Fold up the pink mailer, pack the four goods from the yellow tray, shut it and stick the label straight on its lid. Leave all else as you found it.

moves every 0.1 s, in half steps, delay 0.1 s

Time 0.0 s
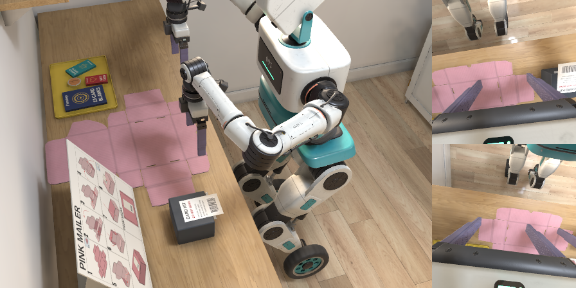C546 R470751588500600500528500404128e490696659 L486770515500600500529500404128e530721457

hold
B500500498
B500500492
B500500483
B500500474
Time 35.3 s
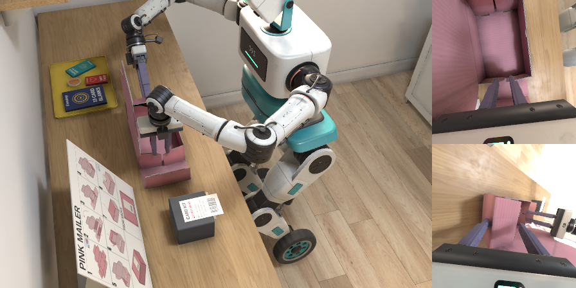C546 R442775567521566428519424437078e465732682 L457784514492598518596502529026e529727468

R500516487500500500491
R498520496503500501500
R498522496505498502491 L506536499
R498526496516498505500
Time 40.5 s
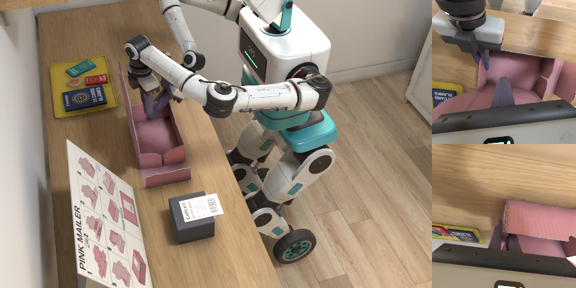C546 R441795570439577481529500404010e457710645 L444773551502600504551502414000e504719504

L476512568495540503500
L477522567497520504500
L481530553
L488536532
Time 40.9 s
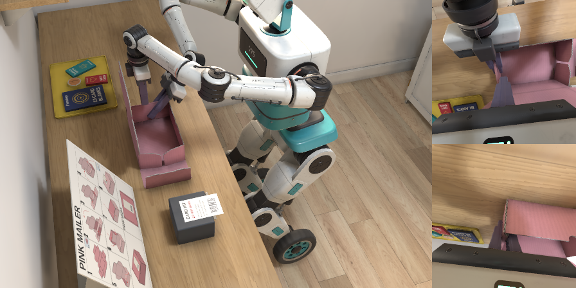C546 R441795570439577481529500404010e457710645 L439776565501600500528500404000e500720520

L494534515
hold
R500500500500500500500 L500500500500500500500
hold
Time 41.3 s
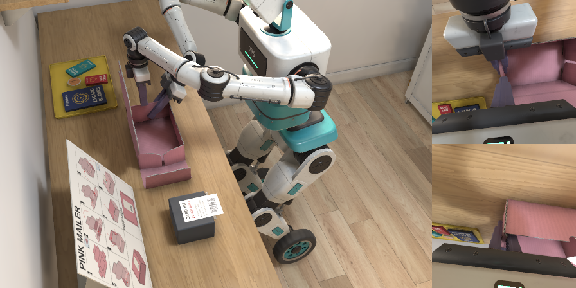C546 R441795570439577481529500404010e457710645 L438780568500600500529500404000e499722525

hold
hold
hold
L501516502
L502530504
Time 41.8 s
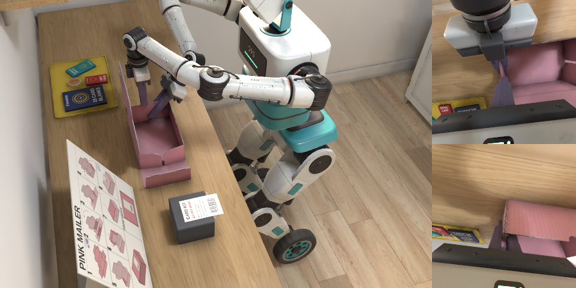C546 R441795570439577481529500404010e457710645 L438780568500600500529500404000e499722525

L502542504
L502552504
L502554504
hold
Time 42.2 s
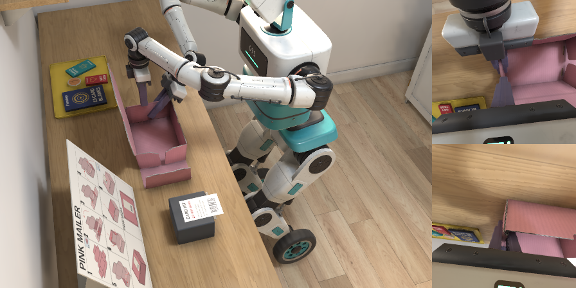C546 R442795570438576481529500404010e457710645 L438780568499600500529501404000e499722524

hold
hold
hold
hold
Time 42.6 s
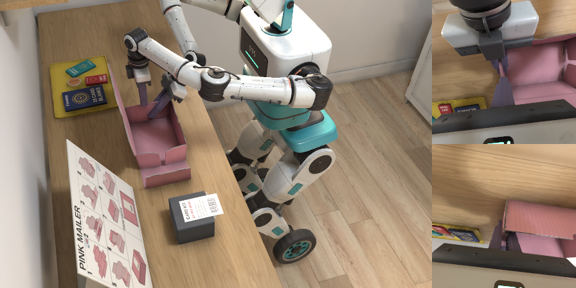C546 R442795570438576481529500404010e457710645 L438781568499600500529501404000e499723524

hold
hold
hold
hold
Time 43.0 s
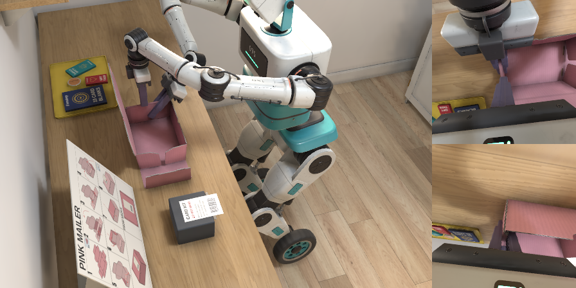C546 R442795570438576481529500404010e457710645 L438781568499600500529500404000e499723524

hold
hold
hold
R495504498500500500495
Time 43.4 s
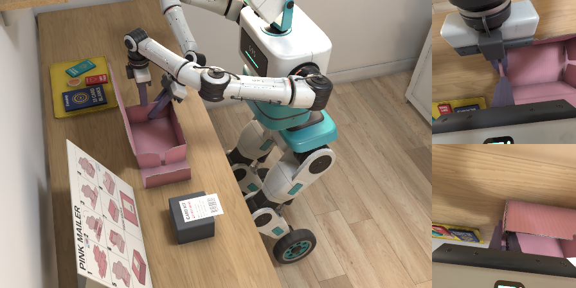C546 R442795570438576481529500404010e457710645 L438781568499600500529500404000e499723524

R493504499500500500495
R493504499500500500495
R494504501499500498510
R494504501499500498506 L503552505
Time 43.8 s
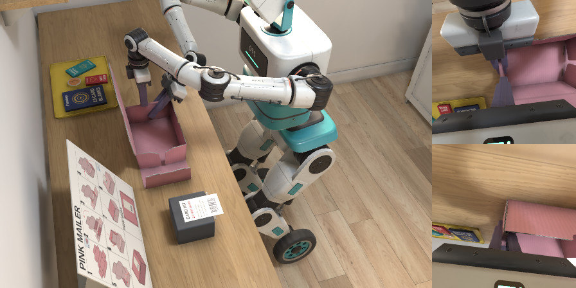C546 R442795570438576481529500404009e457710645 L438781568499600500529500404000e499723524

R493504504
R495504503502500499500 L502552504
R496504500
L503554501
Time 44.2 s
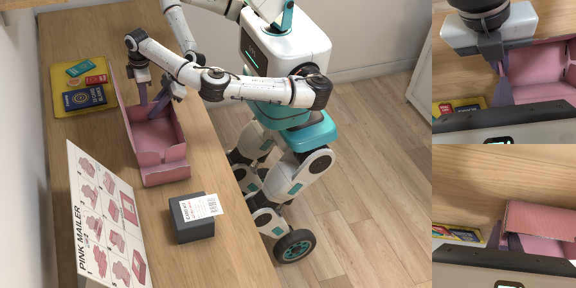C546 R441795570438576482529500404015e457710645 L438781568499600500529501404000e499723524

hold
R496504500
hold
hold
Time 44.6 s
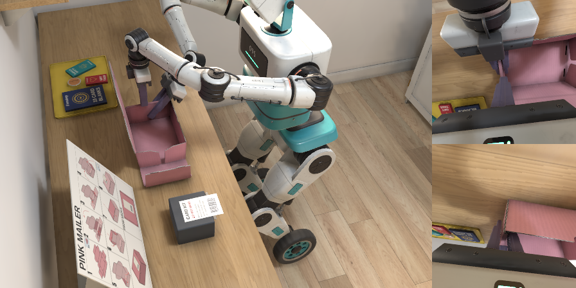C546 R441795570438576482529500404015e457710645 L438781568498600501529501404000e499723524

hold
hold
hold
hold
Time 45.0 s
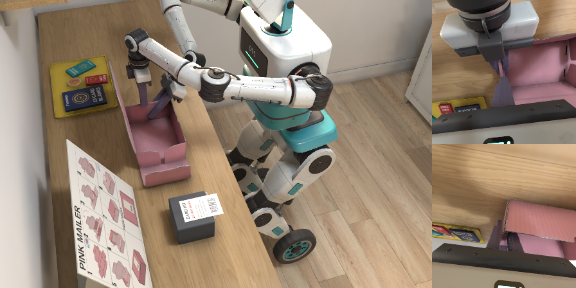C546 R441795570438576482529500404015e457710645 L438781568498600501529501404000e499723524

hold
hold
hold
hold
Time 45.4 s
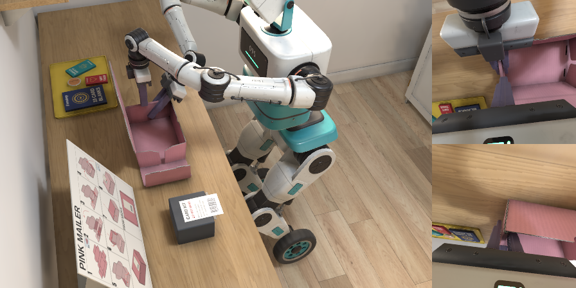C546 R441795570438576482529500404015e457710645 L438781568498600501529501404000e499723524

R493506499
R491508500
hold
hold
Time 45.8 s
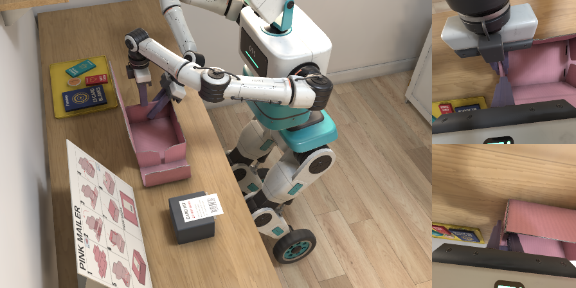C546 R441796571438576482529500404015e457711645 L438781568498600501529501404000e499723524

hold
R497504499499500498515 L503528501
L503504501
R497502499 L504478503
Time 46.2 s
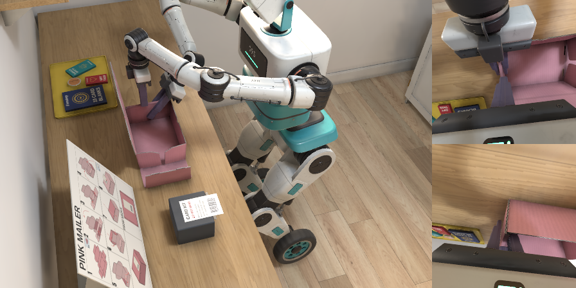C546 R440796570439577481529500404016e457711646 L438781568500600500529500404000e499723524

L502458504
L500466500
L500490500
hold
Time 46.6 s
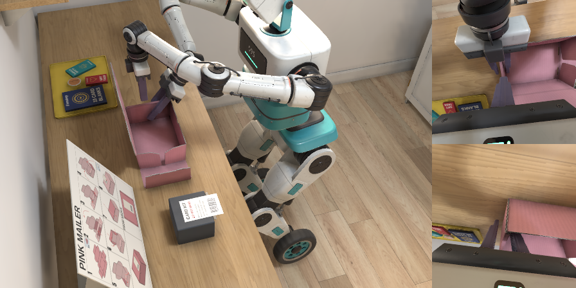C546 R440796570439577481529499404030e457711646 L439775569500600500529500404000e499719526

hold
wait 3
L500500500
R503500501 L503498501
R504500500
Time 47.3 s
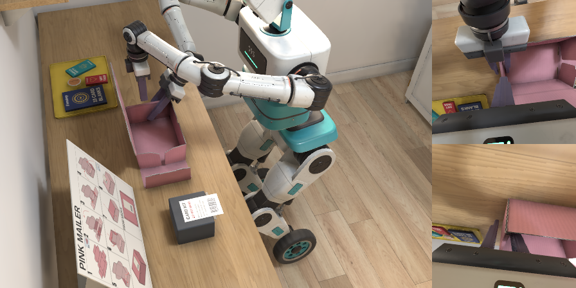C546 R440796570439577481529500404030e457711646 L439775569500600500529500404000e499719526

hold
hold
R500500500503500494530 L516496459508500502540
R501500497506500485540 L535492417516500505540
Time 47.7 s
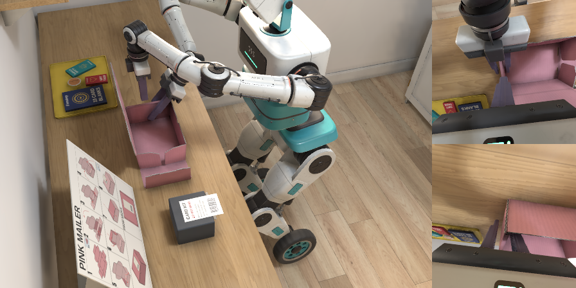C546 R441796571439577481529500404030e457710645 L440774568500600500528500404000e499719525

R502500492507500483540 L542488393521500505540
R502500495506500481540 L544488392521500505540
R503498496505500479540 L544488392521500505540
R503500496506502478540 L544488389520502503540
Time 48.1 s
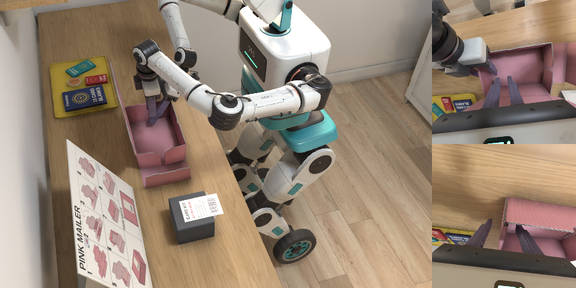C546 R441796570450585485529500404079e458709646 L448772546495599515528516405032e508722494

R502502495510502472527 L542492393514502501540
R502502492513500466521 L537498398509500500540
R503502489513500461500 L535502401504500500540
R503502489515502460500 L535502401503500501528
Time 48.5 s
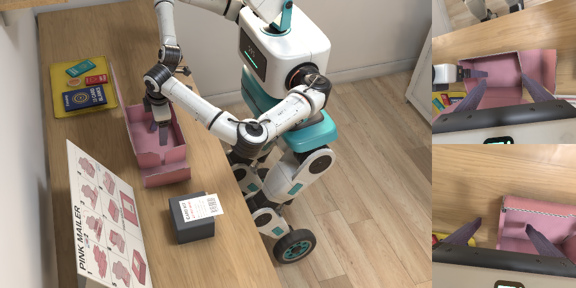C546 R442795568471595493528502404128e457710645 L457770523493597525527526407110e523726473

R503514489515502460500 L530506401502500499500
R505530488513500466500 L522510406502500499497
R503538494507500480500 L508538439
R502534499501500493500 L496572480498500496492
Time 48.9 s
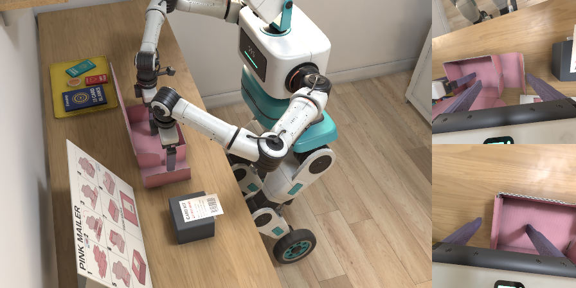C546 R442800565498600503528504404128e456716637 L463772502492596527527528408128e536729463

R499530503 L490594510494500497500
L487600523489500497500
R500526504508500502500 L490586524487500498500e480522513
L492564518489500497500e480508513
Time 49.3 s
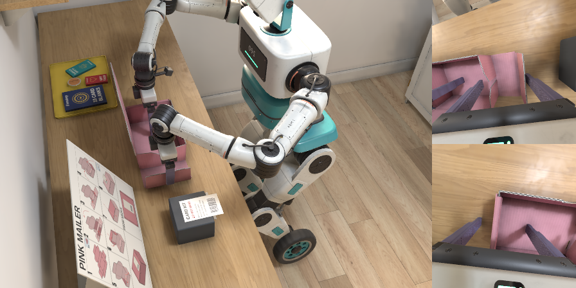C546 R442800565500600499528499404127e455718638 L461792505495598521527522406120e535736464

L494536515492500498500e485506510
L493514513
L493502517
L493502515
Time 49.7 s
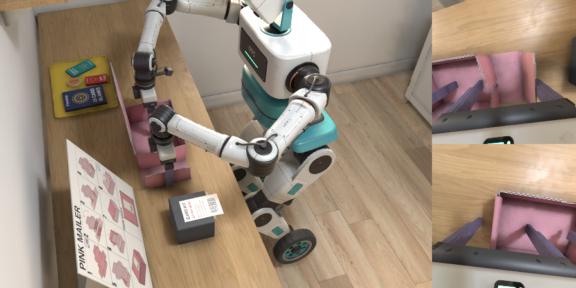C546 R442800565500600499528499404127e455718638 L460798508496599516528516405121e531738466

L494502515
L496500514
L496488514
L494472515
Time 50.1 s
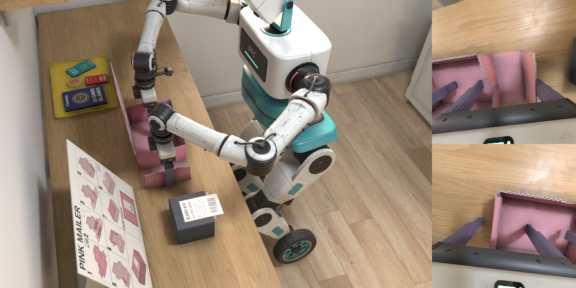C546 R442800565500600499528499404127e455718638 L460798508496599514528515405122e530738467

L493458520
L491452525
L489452534
L486452542
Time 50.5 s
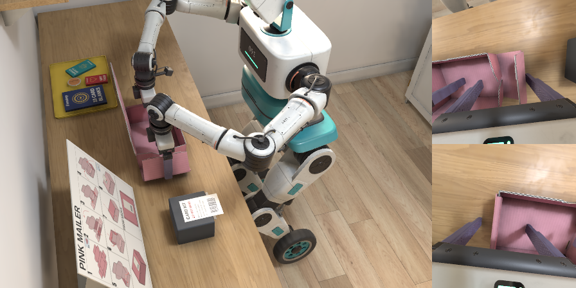C546 R442800565500600499528499404127e455718638 L459789511496599514528515405122e529734468

L490468535
L493490520
hold
hold
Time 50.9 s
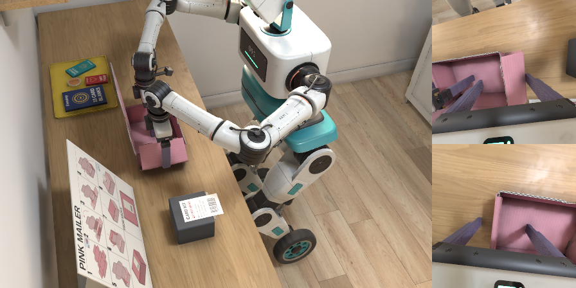C546 R442800565500600499528499404127e455718638 L458783515496599514528515405121e525731470

L503498485515500503507
L508496461524500507506
L512518448530500509500
L511544458532500508490
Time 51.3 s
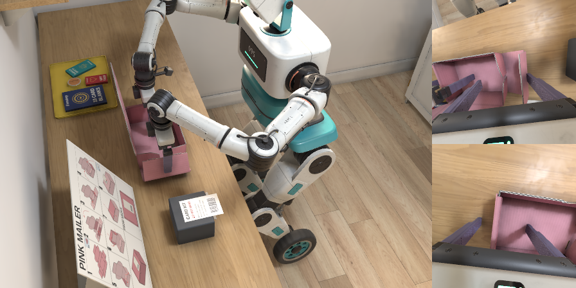C546 R442800565500600499528499404127e455718638 L460782510492597525527526407128e530733466

L502550487526500506500
L493536515519500506494
L491500521522500506500
L494468515526498506495
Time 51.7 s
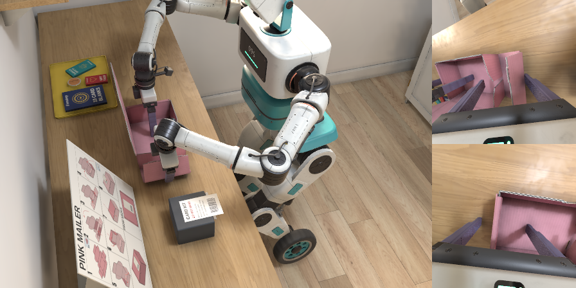C546 R442800565500600499528499404127e455718638 L460791509488590542525544414113e539741461

L493452513530500509500
L493450515533500510491
L491450521534500509500
L489454529534500509488
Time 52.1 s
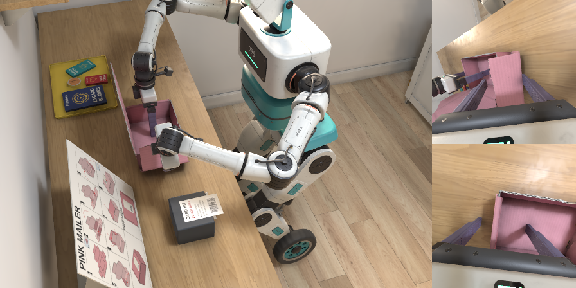C546 R442800565500600499528499404127e455718638 L459780512482577562522564427099e543744460

L486470537527500508500e504510500
L487490539516500505488
L490506528
L495516512502500499491
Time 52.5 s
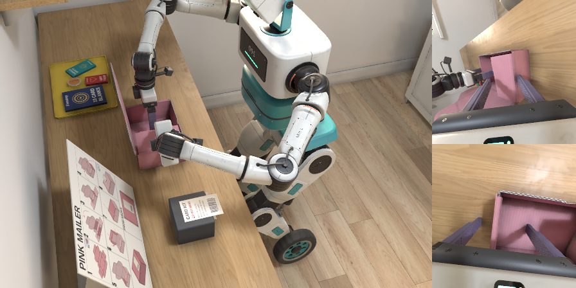C546 R442800565500600499528499404127e455718638 L457775520478564573518576438075e544746460

L498520501499500498500
L499522503495500498492
L499526503484500495500
L498528505475502491495
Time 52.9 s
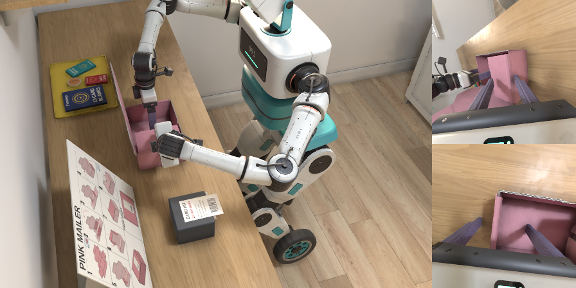C546 R442800565500600499528499404127e455718638 L457778519479568570519573435059e544747460

L497526504469500489500
L496528505467500493495
L497526504466500496500
L497526504466498500494
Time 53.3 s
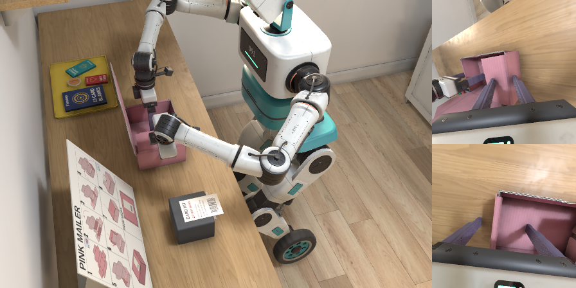C546 R442800565500600499528499404127e455718638 L457782519483584551523554419050e539742462

L498526501468498504500
L499526503469498506494
L498526501468496508500
L499526503470496512496
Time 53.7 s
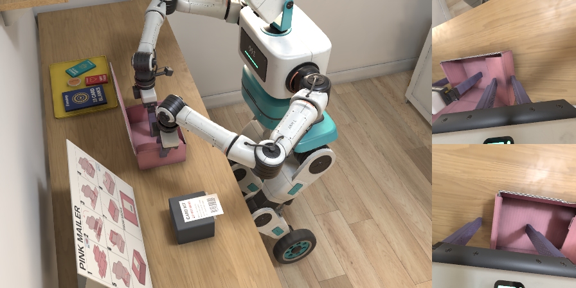C546 R442800565500600499528499404127e455718638 L457786519479594528524532408041e535737463

L499530498473496517500
L498528501477496521497
L497526499479496525500
L499526498480496527490
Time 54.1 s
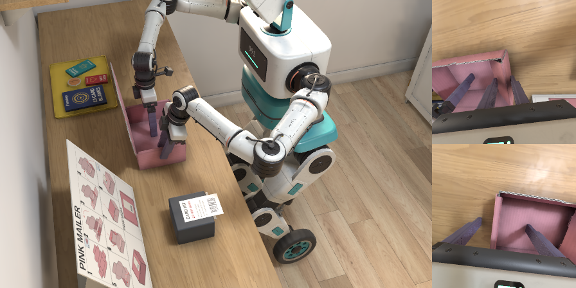C546 R442800565500600499528499404127e455718638 L457789518465593507523516404036e535735463

L499528498482496526500
L497528504485496526490
L498526501486496524490
L498528501487496518490
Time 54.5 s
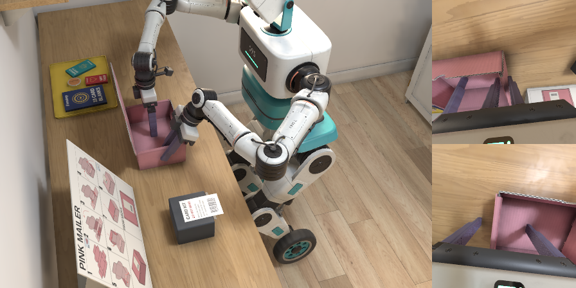C546 R442800565500600499528499404127e455718638 L458792517446584491525506403022e538737462

L500526496489496513489
L501524493493496508500e500508500
L501522493
hold
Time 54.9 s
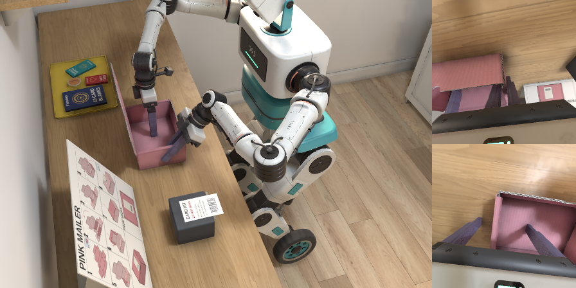C546 R442800565500600499528499404127e455718638 L458793516437576481528500404013e537739462

R500524504 L500516496500500496497
L500514496500500496497
L500514496
hold
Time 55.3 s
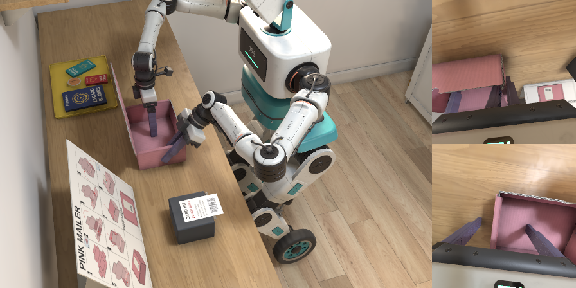C546 R442800565500600499528499404127e455718638 L458794515438576482528500404012e537739462

hold
hold
hold
hold
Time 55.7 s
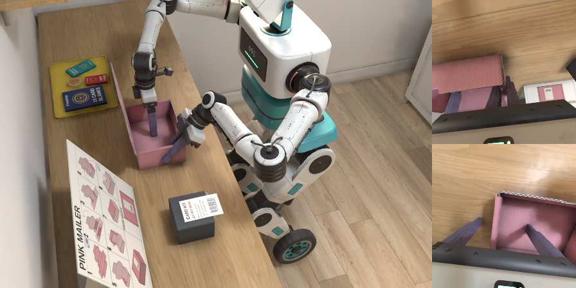C546 R442800565500600499528499404127e455718638 L458794515438576482528500404012e537739462

hold
R500484504
R500442504510500501483e510460485
R499408498506500503500
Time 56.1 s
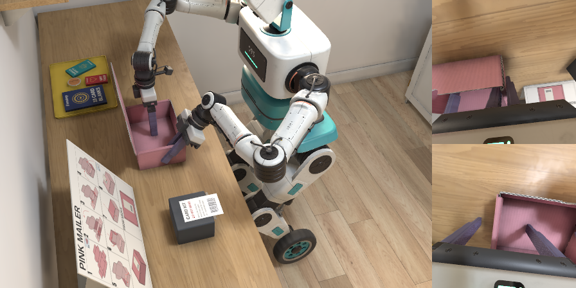C546 R443797566500600501528501404128e455718638 L458795515438577482528500404012e537739462

R501402497504500503460
R503416480500500500460
R510432456497500499460
R517458422495500498460
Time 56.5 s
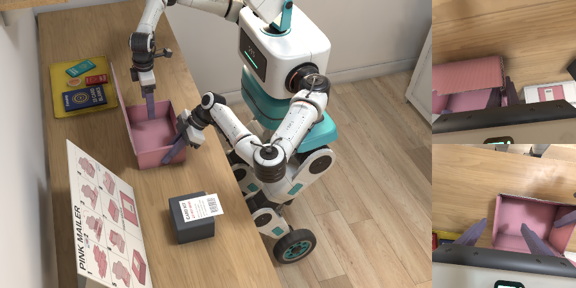C546 R443778562500600502529502404088e458708636 L458795515439577482528500404011e537740462

R521482400492500498460
R524494389489500497460
R524494389487500498460e523506417
R525498391487500498500
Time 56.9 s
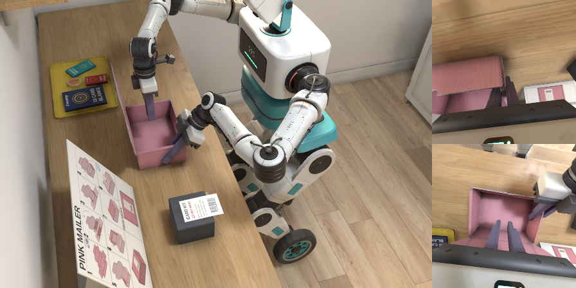C546 R448773541502600496528495404010e462708620 L458795515439577482528500404011e537740462

R524504394490500499500
R521516409
R518528429
R511536453
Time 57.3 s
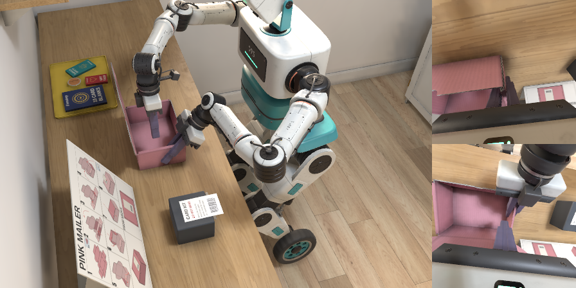C546 R454775520504600491529491405000e469711600 L458795515439577482528500404011e537739462

R505538472
R500536487
R499534494
R498542496
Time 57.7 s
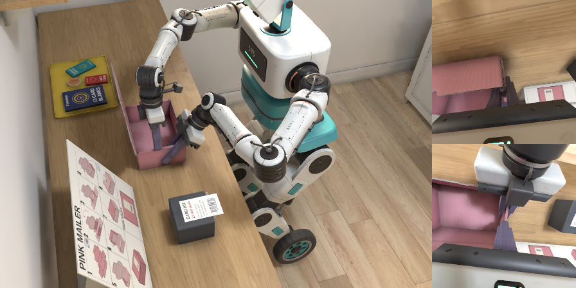C546 R455780515503599490528490405000e473716593 L458795515439577482528500404011e537739462

R500552496
R500550496500500500500
hold
hold
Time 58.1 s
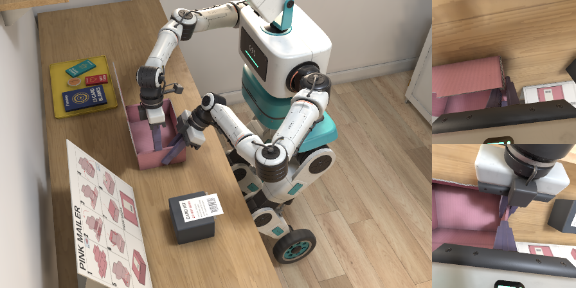C546 R455781515503599489528489405000e472717594 L458795515439577482528500404011e538739462

hold
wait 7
L496504497
hold
hold
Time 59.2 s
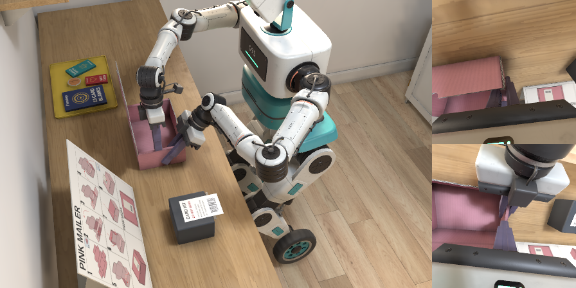C546 R455781515503599489528488405000e472717594 L458795515439577482528500404011e538740462

hold
L496504497500500500500
hold
hold
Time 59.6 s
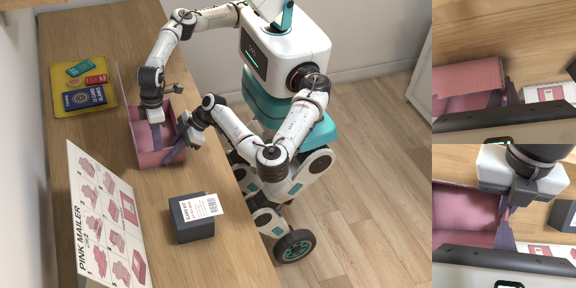C546 R455781514503599488528488405000e472717594 L458795514438577483528501404011e538740462

hold
R497512499 L496504497499500498513
R496478505504500500511 L496504497499500498518
R491456534500500500500 L497492499498498501500
R488450577497500499526 L500478504
